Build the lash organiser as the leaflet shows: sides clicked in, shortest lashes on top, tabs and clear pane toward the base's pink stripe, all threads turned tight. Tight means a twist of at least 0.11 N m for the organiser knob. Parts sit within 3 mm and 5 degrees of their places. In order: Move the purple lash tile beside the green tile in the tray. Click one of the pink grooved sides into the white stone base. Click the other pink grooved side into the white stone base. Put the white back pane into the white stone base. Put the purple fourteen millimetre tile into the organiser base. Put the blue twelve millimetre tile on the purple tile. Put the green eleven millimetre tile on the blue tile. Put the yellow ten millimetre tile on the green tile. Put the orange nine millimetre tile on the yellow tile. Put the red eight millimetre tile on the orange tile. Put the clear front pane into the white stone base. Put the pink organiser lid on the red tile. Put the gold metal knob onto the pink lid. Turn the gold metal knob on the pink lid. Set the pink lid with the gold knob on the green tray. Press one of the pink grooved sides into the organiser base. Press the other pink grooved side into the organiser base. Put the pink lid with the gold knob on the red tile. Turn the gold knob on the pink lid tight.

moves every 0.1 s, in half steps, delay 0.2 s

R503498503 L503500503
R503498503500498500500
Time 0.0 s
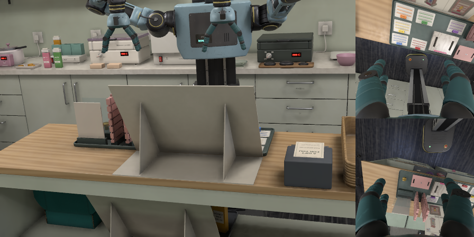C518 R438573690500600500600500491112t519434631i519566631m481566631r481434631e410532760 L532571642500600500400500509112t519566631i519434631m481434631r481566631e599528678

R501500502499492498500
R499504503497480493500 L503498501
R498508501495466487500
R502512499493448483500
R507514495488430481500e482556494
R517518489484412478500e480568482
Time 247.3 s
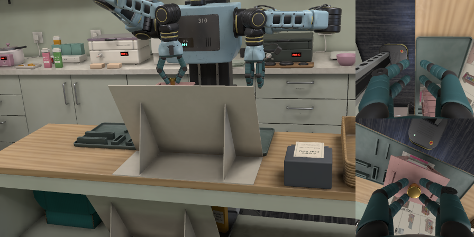C518 R486595640500600500599500511020t518481631i519517631m481516631r481480631e431523690 L558604640500600500469500405020t519518631i519482631m481483631r481517631e628558669

R498498501499378498500
R500498503499374498500
R498500504500372500500
R498498504500372500500
R500498503500370500500e494520492
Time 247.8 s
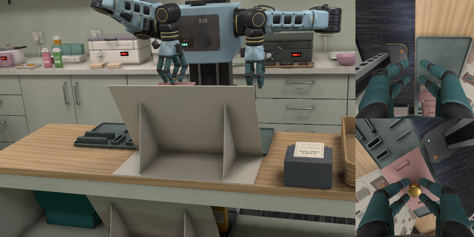C518 R487595640500600500558500582018t519483631i519517631m481517631r481482631e428529688 L558604640500600500469500405020t519518631i519482631m481483631r481517631e628558669

R500498503500372500500
R498500501500372500500
R498500504500372500500
R498498504499370498500
R498498504499370498500
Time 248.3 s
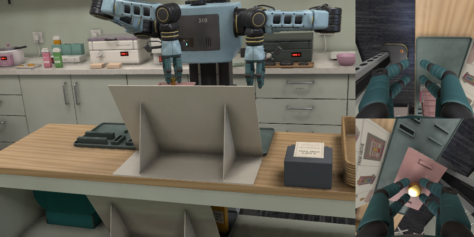C518 R487595640500600501466499594018t519483631i519517631m481517631r481482631e426534687 L558604640500600500469500405020t519518631i519482631m481483631r481517631e628558669

R498498501499372498500
R500498503500372500500e499514496
R500498503500372500500
R500498503500372500500
R500498503500372500500
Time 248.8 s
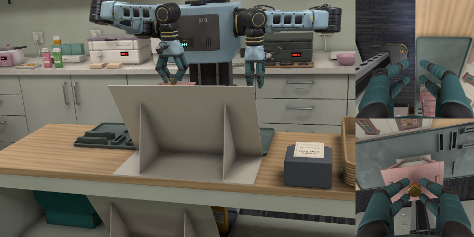C518 R487595640500600500403500525018t519483631i519517631m481517631r481482631e425538686 L558604640500600500469500405020t519518631i519482631m481483631r481517631e628558669

R497500502500394500500
R498500504499434498500
hold
hold
hold
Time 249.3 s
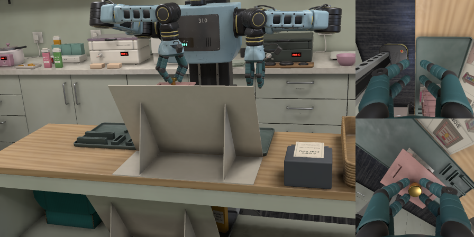C518 R487595640500600500409500459018t519483631i519517631m481517631r481482631e424541685 L558604640500600500469500405020t519518631i519482631m481483631r481517631e628558669

hold
Rt500505500i500495500m500495500r500506500
hold
Rt500505500i500495500r500506500
Rt500505500i500495500m500495500r500506500
Rt500505500i500495500m500495500r500506500
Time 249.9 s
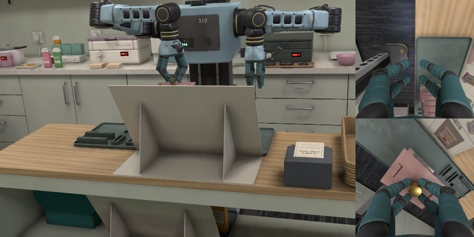C518 R487595640500600500409500459010t519487631i519513631m481513631r481487631e424541685 L558604640500600500469500405020t519518631i519482631m481483631r481517631e628558669

Rt500505500i500495500m500495500r500506500
Rt500506500i500501500m500495500r500506500
Rm500495500
Rt500512494i500481491m500482491r500518490
Rt500522486i500465478m500467478r500533477
Rt500522486i500464477m500466476r500533476
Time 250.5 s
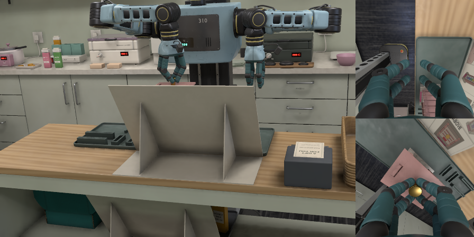C518 R487594640500600500409500459002t519494632i519511632m481509632r481494632e424541685 L558604640500600500469500405020t519518631i519482631m481483631r481517631e628558669

Ri500467478
R500498503500524500500t499519488m500468478
R500498503500564500500
R498498501500602500500e505480504
R498500504500622500500
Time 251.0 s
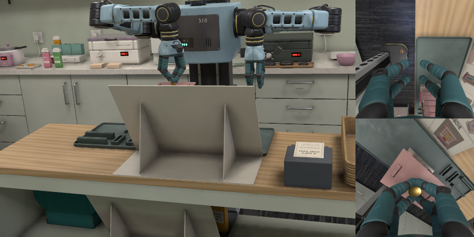C518 R487595640500600500404500472000t519497630i519507630m481506631r481496631e424540685 L558604640500600500469500405020t519518631i519482631m481483631r481517631e628558669

R500500503500628500500
R498500504500630500500t499522486i500467477m500466475r500532475
R500500503500630500500t499524484i500464473m500463471r500535471
R500500503500630500500
R500500503500630500500
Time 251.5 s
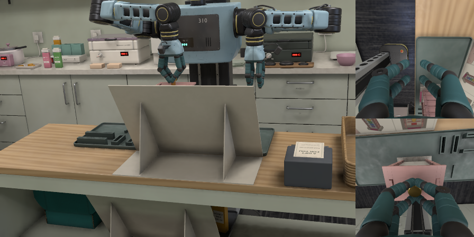C518 R486595640500600500420500561000t519496630i519505630m481507631r481497630e425536686 L558604640500600500469500405020t519518631i519482631m481483631r481517631e628558669

R500500503500630500500t499526482i500463470m500461468r500536469
R500500503500630500500e509476506
R498500501500630500500t499528480i500460465m500458463r500538464
R498500501500630500500r500538465
R498500501500630500500
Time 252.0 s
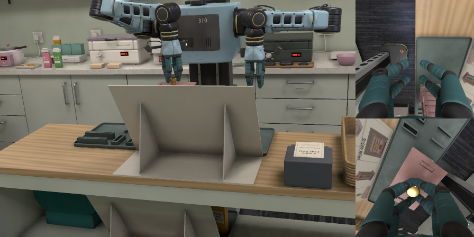C518 R487595640500600500505500600000t519496630i519505630m481507631r481498630e427531687 L558604640500600500469500405020t519518631i519482631m481483631r481517631e628558669

R497500502501630502500
R497500502500630500500
R497500502500630500500e516472508
R498500504500630500500
R498498504500606500500
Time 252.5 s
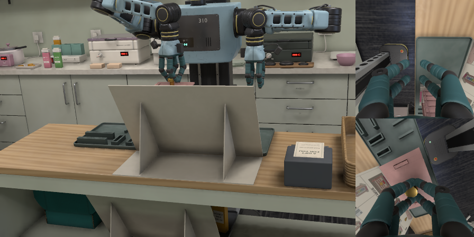C518 R487595640500600500580500560000t519496630i519505630m481507631r481498630e429526689 L558604640500600500469500405020t519518631i519482631m481483631r481517631e628558669

R497498502500564500500
hold
Rt499526482i500462469m500461467r500536468
R500500503t499521487i500468477m500467476r500531477
Rt500516492i500476485m500474484r500523485
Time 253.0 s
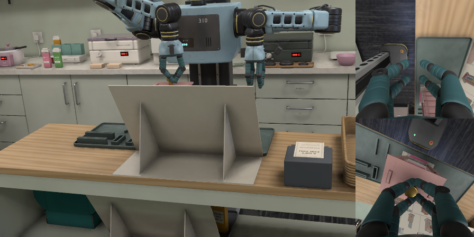C518 R486595640500600500600500507000t519496630i519505630m481507631r481498630e431523690 L558604640500600500469500405020t519518631i519482631m481483631r481517631e628558669

Rt500513493i500479488m500477487r500520488
Rt500510495i500483491m500482490r500516491
Rt499500499i500496497m500495496r500503497
Rt499490501i500508500m500507499r500490500
Rt499488501i500511500m500510500r500487500
Rt500489501r500488501
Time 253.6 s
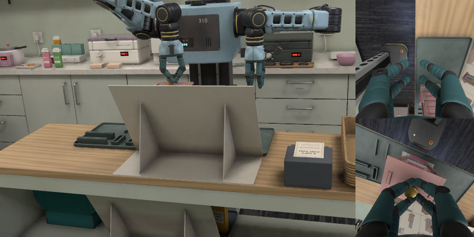C518 R487595640500600500600500507000t519495630i519507631m481508631r481496631e431523690 L558604640500600500469500405020t519518631i519482631m481483631r481517631e628558669

Rt500491501r500489501
Rr500491501
Rt499494501r500492501
R494500502500470500500r500492501
R494500502500428500500r500493502
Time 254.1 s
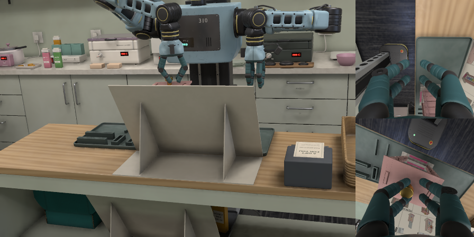C518 R487595640500600500600500507017t519484631i519517631m481517631r481485630e431523690 L558604640500600500469500405020t519518631i519482631m481483631r481517631e628558669

R494500502500392500500
R496502501500376500500t499499500i500498499m500497499r500499500
R497502500500370500500t499503499i500493498m500492497r500508498
R497502500500370500500t500506498i500488496m500488495r500515495
R498500501500370500500t500507498i500488496m500488495r500515495e490522493
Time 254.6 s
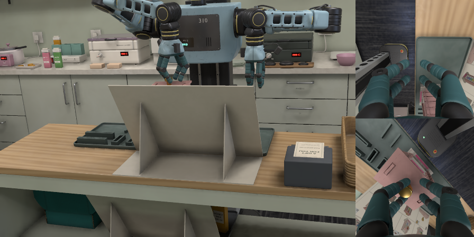C518 R487595640500600500577500564017t519484630i519517630m481516631r481478631e428528688 L558604640500600500469500405020t519518631i519482631m481483631r481517631e628558669

R500498503499370498500t500497502i500505502m500505502r500498502
R499498506500370500500r500493503
R498498504500370500500t500493503i500511504m500513505r500491504
R498498504500372500500t500497500i500505501m500506501r500496501
R500500503500372500500m500502500
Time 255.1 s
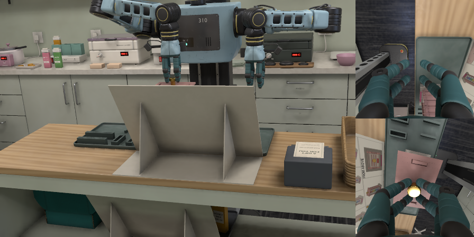C518 R487595640500600500490500600014t519484631i519514631m481514630r481485631e426533687 L558604640500600500469500405020t519518631i519482631m481483631r481517631e628558669

R500500503500372500500t500501500
R500500503500370500500e497518495
R498498501500370500500
R498498504502370499500
R498498504502372499500i500499500
